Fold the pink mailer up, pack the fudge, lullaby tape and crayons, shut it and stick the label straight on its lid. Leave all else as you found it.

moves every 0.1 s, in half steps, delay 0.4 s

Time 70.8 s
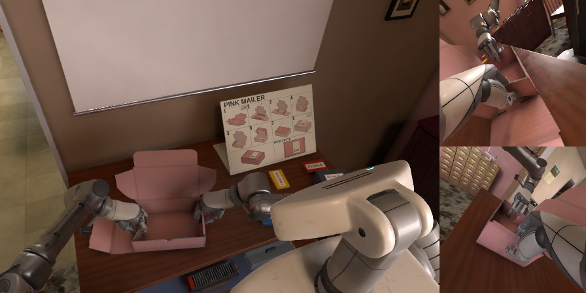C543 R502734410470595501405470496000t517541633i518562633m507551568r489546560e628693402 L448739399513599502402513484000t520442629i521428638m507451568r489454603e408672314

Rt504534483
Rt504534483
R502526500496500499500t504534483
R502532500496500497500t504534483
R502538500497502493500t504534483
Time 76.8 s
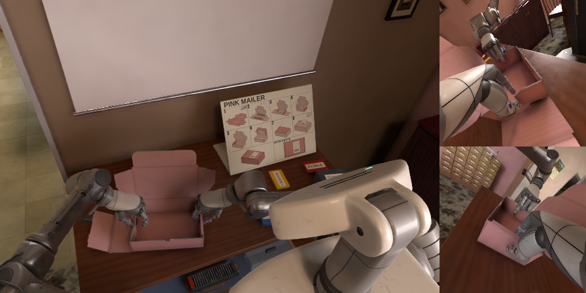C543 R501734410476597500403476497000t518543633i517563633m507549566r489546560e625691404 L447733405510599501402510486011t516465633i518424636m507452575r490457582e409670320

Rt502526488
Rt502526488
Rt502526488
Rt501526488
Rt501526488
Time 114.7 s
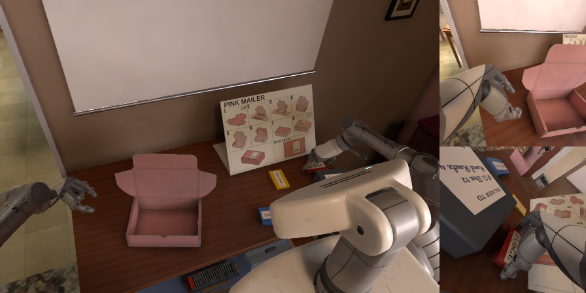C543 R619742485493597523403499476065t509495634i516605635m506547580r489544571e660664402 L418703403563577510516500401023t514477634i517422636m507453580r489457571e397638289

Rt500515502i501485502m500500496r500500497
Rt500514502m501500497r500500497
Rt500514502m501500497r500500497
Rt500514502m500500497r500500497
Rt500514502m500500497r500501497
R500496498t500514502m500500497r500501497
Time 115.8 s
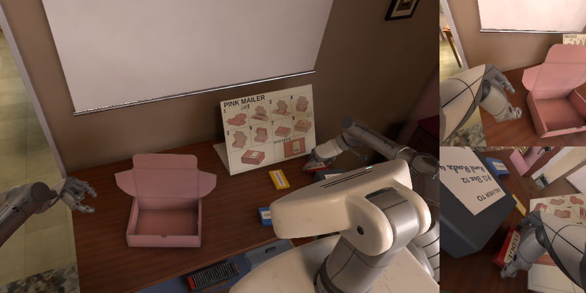C543 R619742484493597523403499476063t510496634i517603636m507547572r489545563e660664402 L418703403563577510516500401023t514477634i517422636m507453580r489457571e397638289

R436458435t500515502m500501499
R420488416498504502500t500515502
R415494411t500515502
R415498411500504502500t500515502e517486484
R417498412500504502500t500514502e509488491
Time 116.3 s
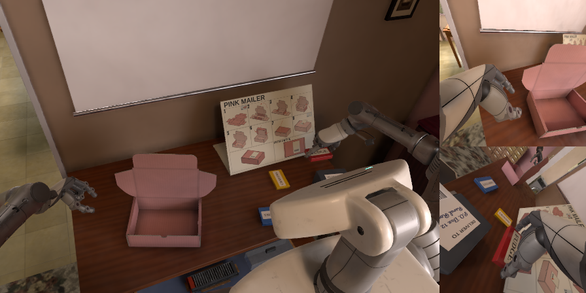C543 R613718479494597524403500477063t510496634i517603636m507548568r489546560e669650398 L418703403563577510516500401023t514477634i517422636m507453580r489457571e397638289

R417498412500504502500t500514502i499486502e502492498
R417500412500504502500t500514502
R417498414500504502500t501514502
R415498413500504502500t501514502
R417498414500504502500t501514502
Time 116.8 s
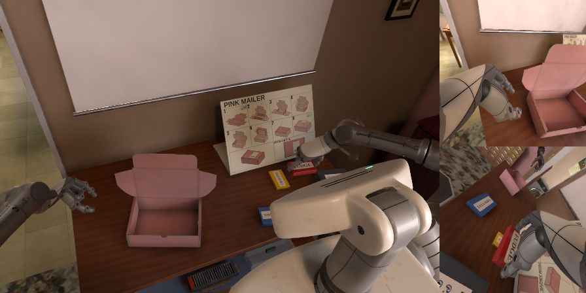C543 R592717458495597523402499480064t510496634i517603636m507549567r489546560e676644392 L418703403563577510516500401023t514477634i517422636m507453580r489457571e397638289

R417498414500504502500t501514502
R417498412500504502500t501514502
R417498414500504502500t501514502
R419500414500504500500t501514502
R418498416500504500500t501514502
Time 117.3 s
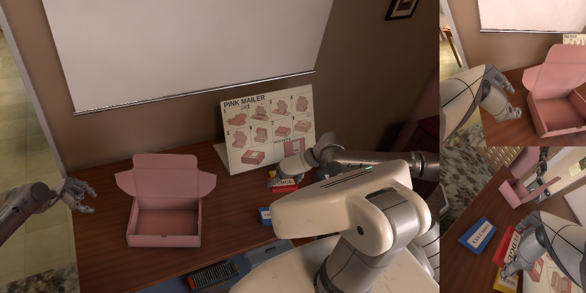C543 R570717436495597524401499484064t510496634i516603636m507549567r489546560e674648393 L418703403563577510516500401023t514477634i517422636m507453580r489457571e397638289

R414498419500504502500t500514502
R409498424500504502500t500514502
R400498443t500515502
R390498464500504500500t500515502
R387498486500504500500t500515502
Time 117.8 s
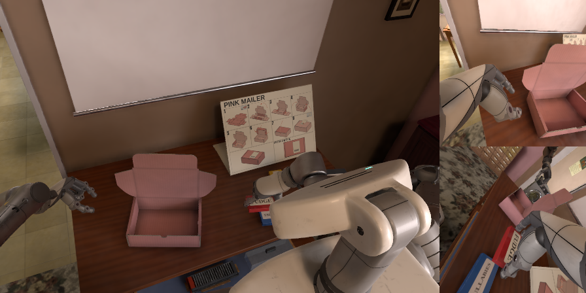C543 R548717415496597524401499488064t510496634i516603636m507549567r489546560e664667397 L417703403563577510516500401023t514477634i517422636m507453580r489457571e397638289

R385498498500504502500t500515502
R384496503502504502500t500515502
R384496505502504502500t500515502
R384496505t500515502
R386498506500504502500t500515502
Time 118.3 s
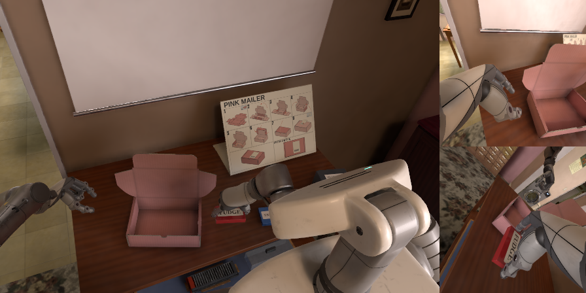C543 R521717405497597523400499492064t510496634i516603636m507549567r489546560e636685405 L417703403563577510516500401023t514477634i517422636m507453580r489457571e397638289

R385498508t500515502
R385500508502504502500t500515501i501486501
R404526507502504502500t500515501
R431560503t500514502
R465592502t499514502
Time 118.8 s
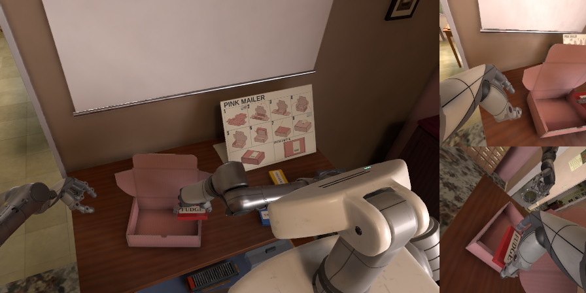C543 R490717407498597523400499495064t510496634i516603636m507549567r489546560e604688409 L417703403563577510516500401023t514477634i517422636m507453580r489457571e397638289

R489606502t499514502
R504588503t500515502
R508554501t500515502
R506522501t500515502
Rt500514502
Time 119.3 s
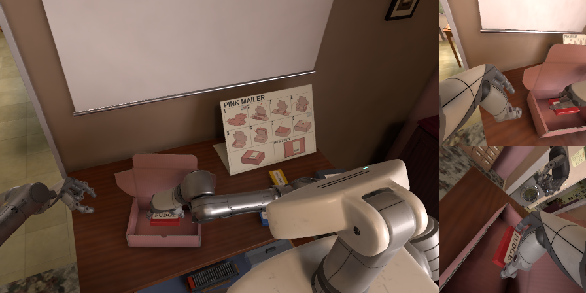C543 R471731408499597524400499497064t510496634i517603636m507549567r489546560e584691404 L417703403563577510516500401023t514477634i517422636m507453580r489457571e397637289

Rt500514502
Rt500514502
R502498500500502500500t500515502
Rt500515502
Rt500509501i500492501
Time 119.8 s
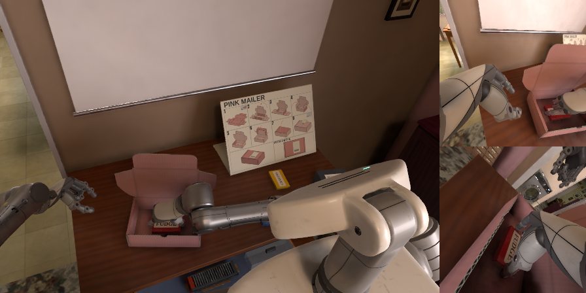C543 R471741409498597524400498497064t510496634i517603636m507549567r489546560e585697400 L417703403563577510516500401023t514477634i517422636m507453580r489457571e397638289

R502496498t500501500i500499500
R504494499t500499500i500501500
hold
R502478498t500499500
R502436498i500501500
R508402499500502500500t500498500i500504500
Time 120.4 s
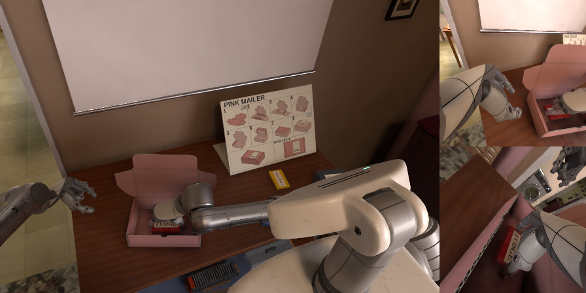C543 R471741409498597524400499498064t510496634i517604635m507549567r489546560e585697400 L417703403563577510516500401023t514477634i517422636m507453580r489457571e397638289

R522394502500508500500t500497499i500507499m500499505r500498504e500456536
R542410505500518498500t500497499m500499506r500499506
R568448505500528498500m500500506r500499507
R586480508500536500500m500500507r500499506
R596498507500540500500r500499505
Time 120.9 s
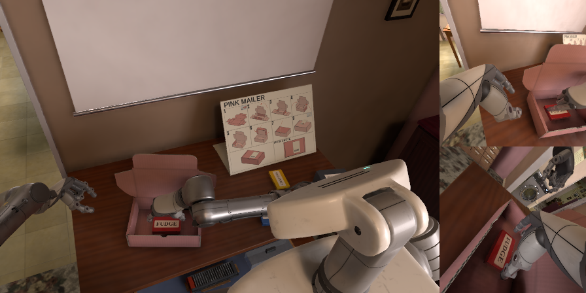C543 R471730409498597524400498498069t509493634i517607635m507549567r489546560e584693403 L417703403563577510516500401023t514477634i517422636m507453580r489457571e397638289

R594500507500540498500m500499504
R594500509500540498500m500500502
R594502509500542498500
R594502509500542498500
R596502509500542498500
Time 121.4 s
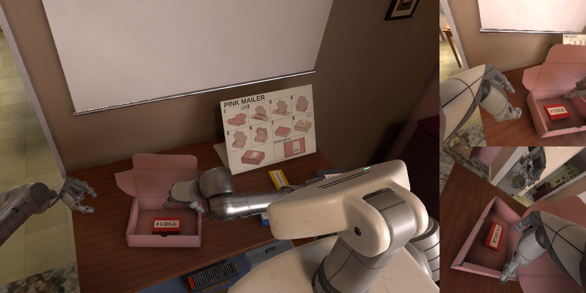C543 R488718410503597524403498523073t509490633i517612634m507547578r489544570e595694405 L417703403563577510516500401023t514477634i517422636m507453580r489457571e397638289

R596500509500540498500
R594502509500540498500e550516478
R594502509500540498500e548514477
R593504511502540498500e547514475
R593510513502542498500e547514473
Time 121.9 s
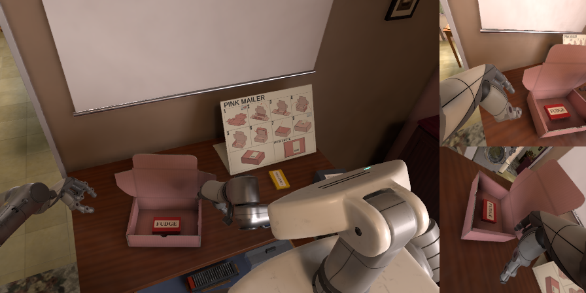C543 R512718412511597521417498556073t509490633i517612634m507547580r489544571e609701399 L417703403563577510516500401023t514477634i517422636m507453580r489457571e397638289

R590516517500542498500
R588522520500540498500
R587528524500540498500
R587532526500542498500
R585538526500540498500e548508467
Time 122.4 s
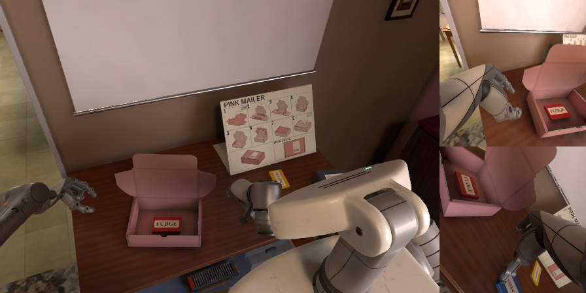C543 R535719415517597516441497581073t509490633i517612634m507547580r489544571e622705392 L417703403563577510516500401023t514477634i517422636m507453580r489457571e397638289

R579550525500536498500e548506465
R566552521500530498500e540506468
R537532510
R514510502502506500500
hold
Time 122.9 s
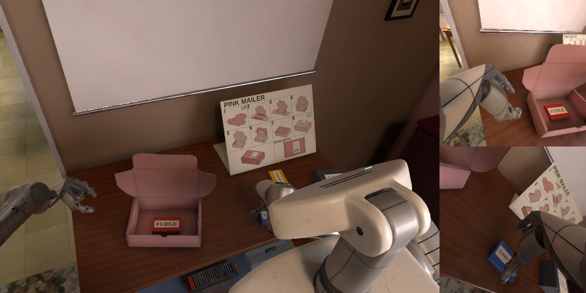C543 R557726420522597509473498596073t509490633i517612634m507547580r489544571e635708383 L417703403563577510516500401023t514477634i517422636m507453580r489457571e397638289

hold
R505524497t500502501i499497501
R509548497t501505501i500494501
R509548497t501508501i500491501
R506528499t502509500i500491500
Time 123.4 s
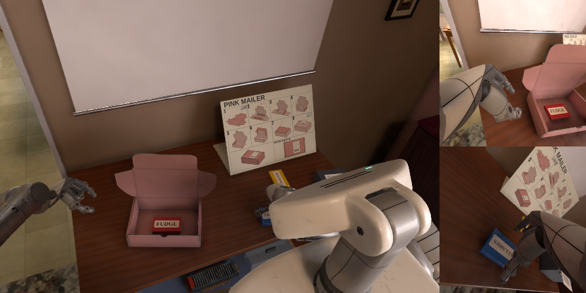C543 R565733423523597506486497599073t509490633i517612634m507547580r489544571e640709378 L417703403563577510516500401023t514477634i517422636m507453580r489457571e397638289

R502512498t502509500i500491500
Rt502509500i500490500
Rt502509500i500490500
Rt502509500i500497500
Rt501503500i500496500
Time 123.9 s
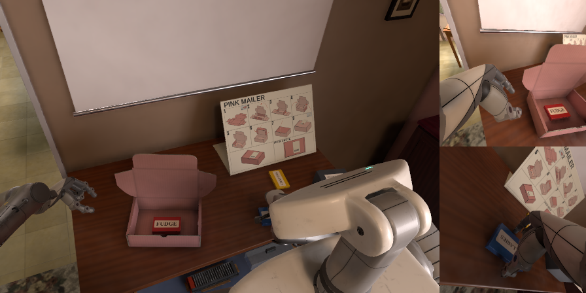C543 R566741423523597506486497599059t510499634i516602636m507547580r489544571e642711375 L417703403563577510516500401023t514477634i517422636m507453580r489457571e397638289

Rt500501500
Rt500506500i501490500m500500498r500500498
Rt500512500i501486499m500500496r500500497
Rt500514500i501486499r500500497
R502492498t501515499i501486498m500500497r500500497
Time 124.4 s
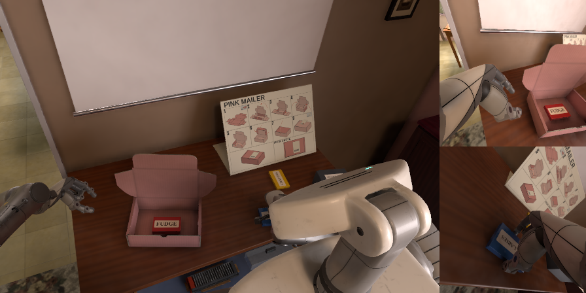C543 R566742423523597506486497599045t512509634i516592636m507547580r489544571e642711374 L417703403563577510516500401023t514477634i517422636m507453580r489457571e397638289

R499454494500498500500t501515499m500500497r500500497e491492521
R490414486500494500500t501515499m500500497r500500497e480486535
R473408465500482500500t500515499m500500497r500501497e472488538
R455426442500468500500t500515499m500500497r500501497e467494529
R444446432500460498500t500515499m500500497r500501497e462500524
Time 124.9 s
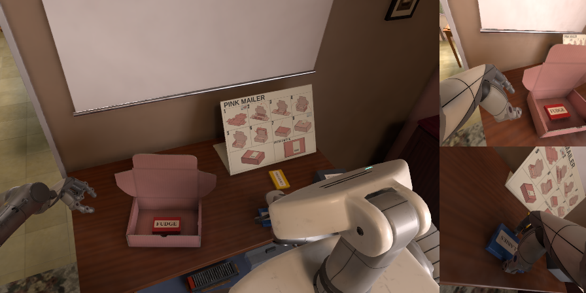C543 R566741423523597506486497599043t512509634i517589636m507548576r489544567e642711374 L417703403563577510516500401023t514477634i517422636m507453580r489457571e397638289

R438458433500460500500t500515499m500500497r500501497e455500525
R430470446498460500500t500515499m500501497
R421478463498458500500t500515499r500501499
R412486480500458500500t500515499
R406492491500458502500t500515499
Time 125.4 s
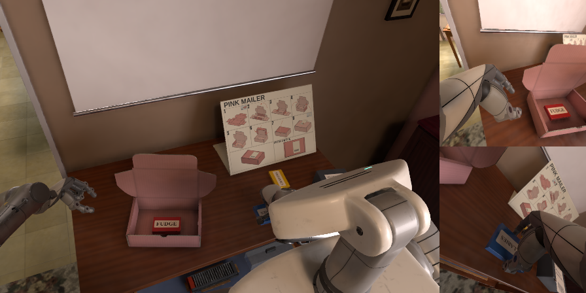C543 R558723413522597511467497594043t512509634i517589635m507548571r489545562e636709382 L417703403563577510516500401023t514477634i517422636m507453580r489457571e397638289

R401496498500458502500t500515499e445478540
R400496502500458502500t500515499e445474540
R400498504500460502500t501515499e446474536
R400498502500460502500t501515499e446474534
R400498502500458502500t501515499
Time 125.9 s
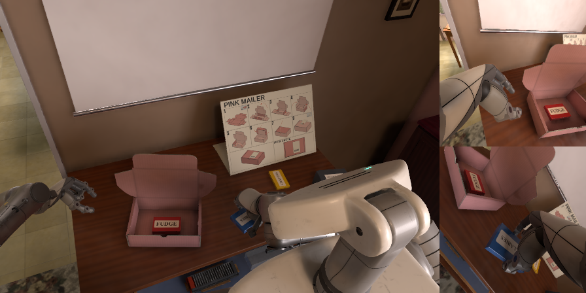C543 R536719405518597518436497577044t512509634i517589635m507549568r489546560e622708389 L417703403563577510516500401023t514477634i517422636m507453580r489457571e397638289

R400496502500458502500t501515499i500486499
R400496504499458504500t501515499
R400496502499458504500t501515499
R400496502499458504500t501514499
R400498504500458502500t501514499
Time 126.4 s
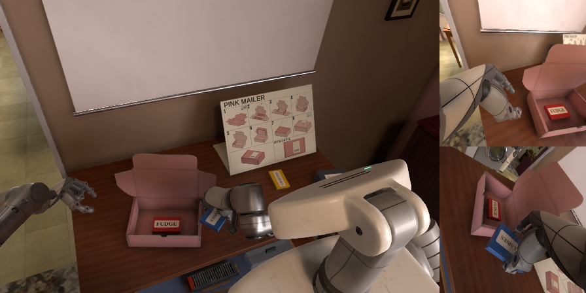C543 R510719407511597523413498550044t512509634i517589635m507549568r489546560e608701399 L417703403563577510516500401023t514477634i517422636m507453580r489457571e397638289

R404512505500460502500t500514499
R414530504499464504500t500514499
R443564501499476504500t500514499
R476588500t500514499
R498578500t500514499
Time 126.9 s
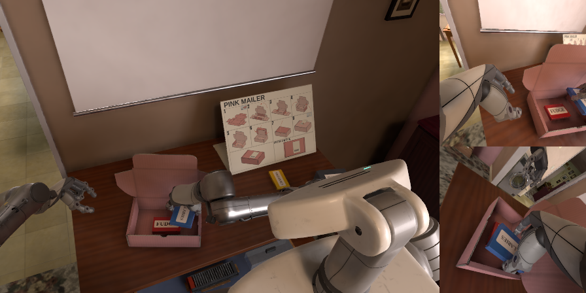C543 R484719408502597525401498516044t512509634i516589635m507549568r489546560e592692405 L417703403563577510516500401023t514477634i517422636m507453580r489457571e397638289

R502544498t500514499
R502516498t500514499
R502504498t500514499
Rt500514499
Rt500514499
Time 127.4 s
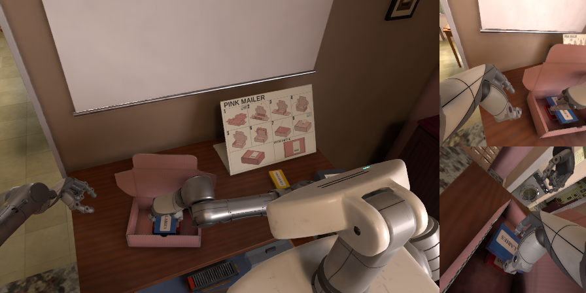C543 R471734409498597524400498498044t512509634i516589635m507549568r489546560e585694402 L417703403563577510516500401023t514477634i517422636m507453580r489457571e397638289

Rt500511500i501490500
R502498500t500504500i500496500
R502496500t500499500i500500499
Ri500501500
R504486499t500499500
R504448499t500499500i500501500
R508410499500498500500t500497500i500502500
R536408502t499494500i500508500m500499504r500499503e522454540
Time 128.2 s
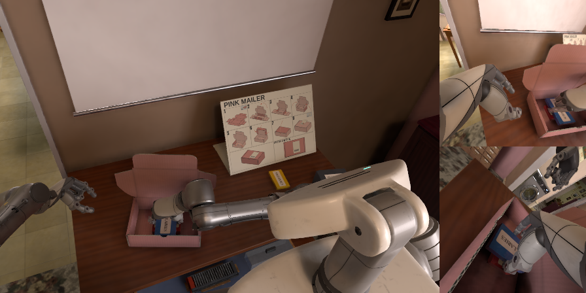C543 R471736409497597524400498498045t512508634i516590635m507549568r489546560e585695401 L417703403563577510516500401023t514477634i517422636m507453580r489457571e397638289

R572432506500496500500t498490500i500511500m500499506r500498506
R601464512500496500500i500509500m500500506r500497507
R617488513498494500500t499497500m500500507r500499506
R622500512498494498500t500501500m500500506r500500505
R622502512498494498500m500499505r500500503
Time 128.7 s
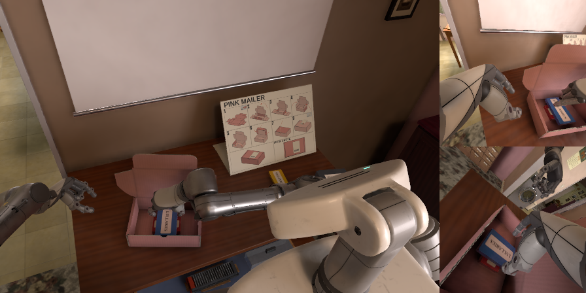C543 R473723409496597524400497497051t511504634i516595635m507548569r489546561e587690407 L417703403563577510516500401023t514477634i517422636m507453580r489457571e397638289

R619500513498494498500
R619500515498494500500
R617504525500494500500
R613508541500494498500
R604512557498494498500
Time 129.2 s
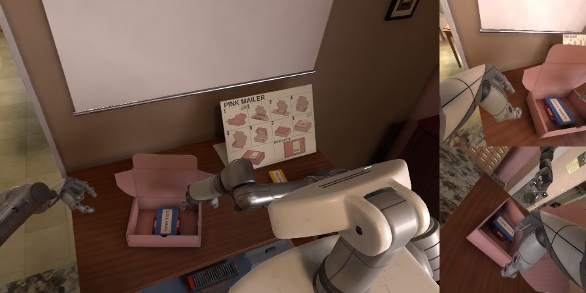C543 R498718411495597524400497493062t510498634i516604635m507547579r489544570e614687410 L417703403563577510516500401023t514477634i517422636m507453580r489457571e397638289

R594514572498494498500
R588516581500494500500
R584516584500494500500
R582514584500496500500
R584514584500496500500
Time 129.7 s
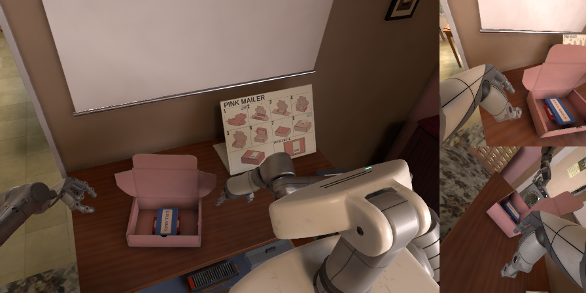C543 R529719420494597524401497487061t510498634i516604635m507547580r489543571e644677406 L417703403563577510516500401023t514477634i517422636m507453580r489457571e397638289

R584516584500494500500
R584516584500494498500
R582514584500494498500
R580516582500494500500
R573530575500494500500
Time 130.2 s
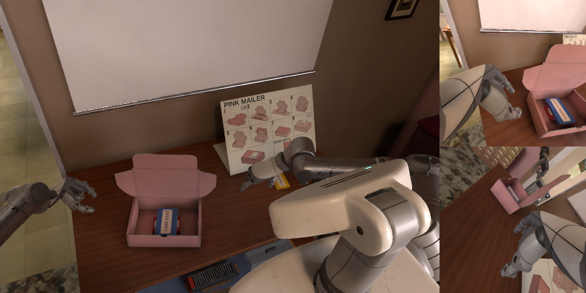C543 R549723439493597523402497482061t510498634i516604635m507547580r489543571e659662403 L417703403563577510516500401023t514477634i517422636m507453580r489457571e397638289

R565540563
R541530537500498498500
R516510513
hold
hold
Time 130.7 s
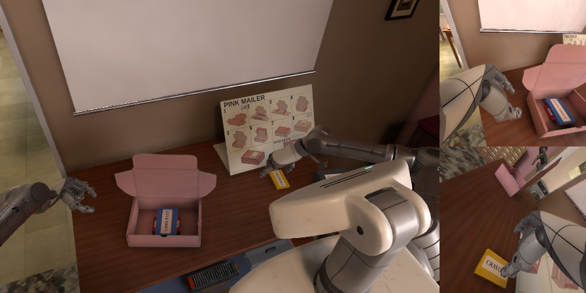C543 R571729462491597523403497477061t510498634i516604635m507547580r489543571e662656403 L417703403563577510516500401023t514477634i517422636m507453580r489457571e397638289

R505524497t500501500i500498500
R511548496t501504500i500495500
R509548495t501507500i500492500
R504528499t501510500i500490500
R500510498t502510500i500490500
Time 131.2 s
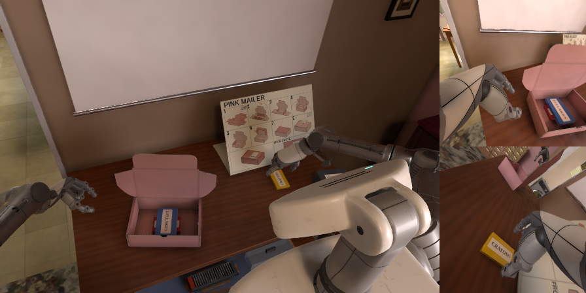C543 R577733467492597523403497476061t510498634i516604635m507547580r489543571e661658403 L418703403563577510516500401023t514477634i517422636m507453580r489457571e397638289

Rt502511500i500490500
Rt502510500i500494500
R500500498t501509500i500495500
Rt500502500i500496500
Rt499499500i500498500
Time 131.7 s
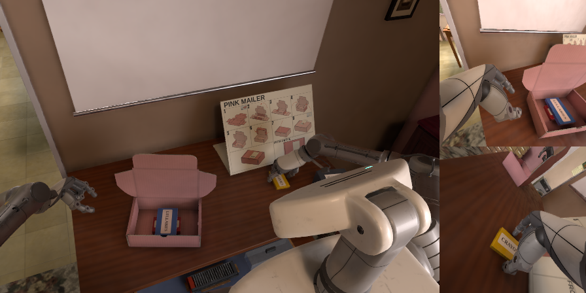C543 R578742467492597523403497476045t512508634i516591635m507547580r489543571e660663402 L418703403563577510516500401023t514477634i517422636m507453580r489457571e397638289

Rt500505499i501493499m500500498r500500499
Rt500511499i501488499m500500496r500500497
Rt500514498i501487498
R500492498t501516498i501486498m500500497r500500497
R497454491t501517498m500500497r500500497e507472505
R489416480t501516498m500500497r500500497
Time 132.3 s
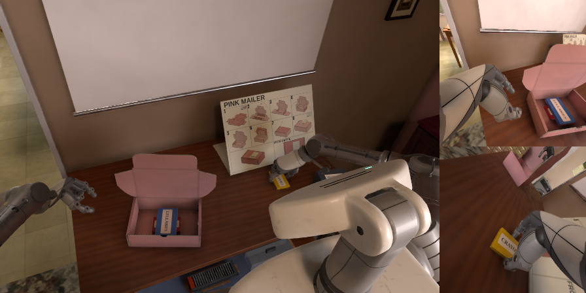C543 R578742467492597523403498476035t513514634i516584635m507547580r489543571e660663402 L417703403563577510516500401023t514477634i517422636m507453580r489457571e397638289

R472418451500502500500t501516498m500500497r500501497
R452448419500504500500t501516498m500500497r500501497
R441470403500506502500t501516498m500500497r500501497
R437480399500506502500t501516498m500500497r500501497
R438482397t501516498m500501497
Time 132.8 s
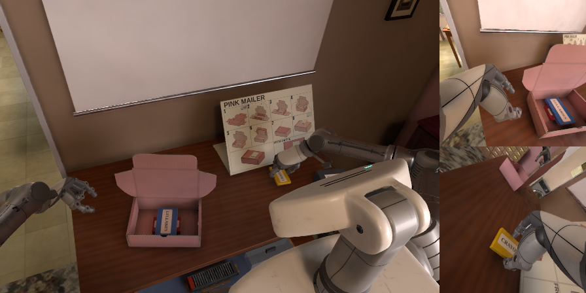C543 R577734465492597523403498476033t513515634i516582635m507547574r489543566e662658402 L418703403563577510516500401023t514477634i517422636m507453580r489457571e397638289

R438482397500504502500t501516498r500501499
R440482397500506502500t501516498m500501499r500502499
R437482399500506502500t501516498
R439484399498506500500t501516498
R435484400498506500500t501516498
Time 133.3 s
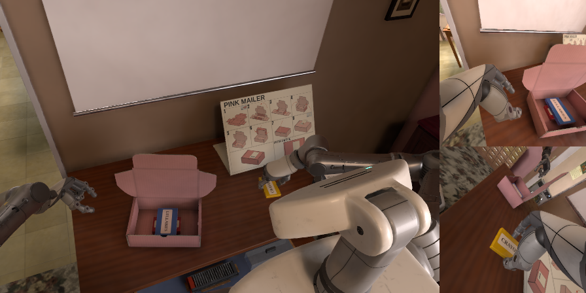C543 R561724440493597524402498480033t513515634i516582635m507548569r489545561e666655400 L417703403563577510516500401023t514477634i517422636m507453580r489457571e397638289

R430484408500506500500t501516498
R420484418t501516498
R404490444500504502500t501516498
R391492472500506502500t501516498
R384496493500506500500t501516498
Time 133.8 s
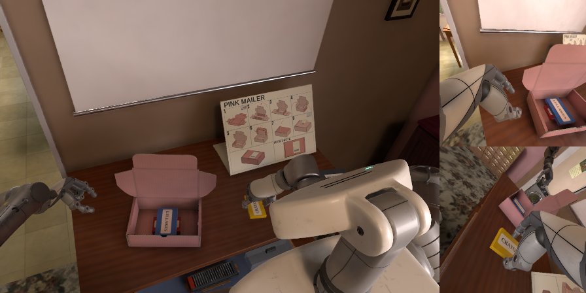C543 R544720415494597523401498486034t513515634i516582635m507548568r489547560e660669399 L417703403563577510516500401023t514477634i517422636m507453580r489457571e397638289

R382496501500504500500t501516498
R382498503500504502500t501516498
R384498505502506502500t501516498
R384498505502506502500t501516498
R384498505502504502500t501516498
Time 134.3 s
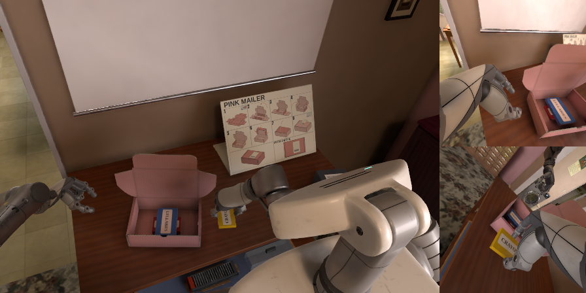C543 R517718406496597524400498491034t513515634i516582635m507548568r489547560e633685406 L417703403563577510516500401023t514477634i517422636m507453580r489457571e397638289

R386500506500504502500t501516498
R392510507500506502500t501516498
R420544505t501516498
R453576504502502502500t501516498
R483570503t501516498i502486498
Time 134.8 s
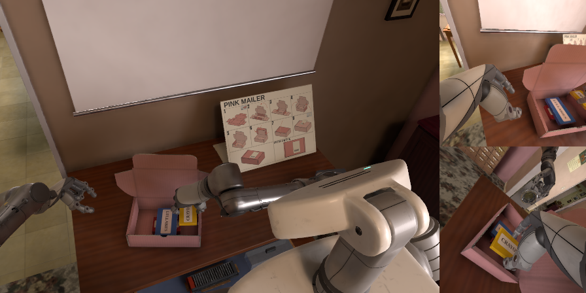C543 R486719407497597524400498495034t513515634i516582635m507548568r489547560e601689409 L417703403563577510516500401023t514477634i517422636m507453580r489457571e397638289

R500544502t501516498
R506518501t501516498
Rt501515498
Rt501515498
Rt501515498
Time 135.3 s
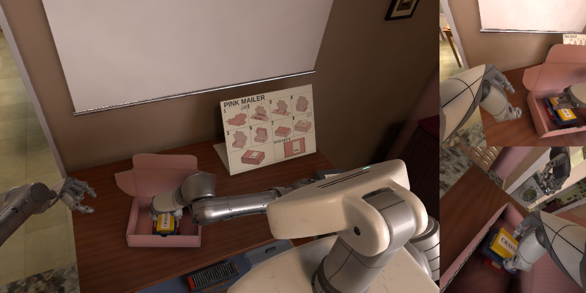C543 R471731408497597524400498498034t513515634i517582635m507548568r489547560e584692404 L417703403563577510516500401023t514477634i517422636m507453580r489457571e397638289

Rt501515498
Rt501515498
Rt500508499i500493499 Lt501496500i500503500
R502498500t500499500i500499500 Lt501492499i501507499
R502496500i500501500 Lt500498500i499501500
Lt500496499i500504499
R502470498t500499500i500501500 Lt500502500i499499500
R502426498500502500500i500501500
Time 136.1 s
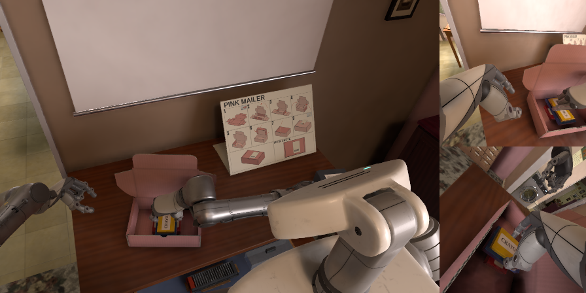C543 R471732408496597524400497498034t513516634i517583636m507548568r489547560e585694403 L417703403563577510516500401022t514476634i517422636m507453580r489457571e397638289

R507392495499510504500t499496500i500505500m500500501r500499501
R514390488497522508500t499495500i500508500m500499506r500498505
R519402485494532509500t500497500r500499505e493488507
R521420483492536511500m500500507r500499506
R521430483492538511500m500500506r500499506
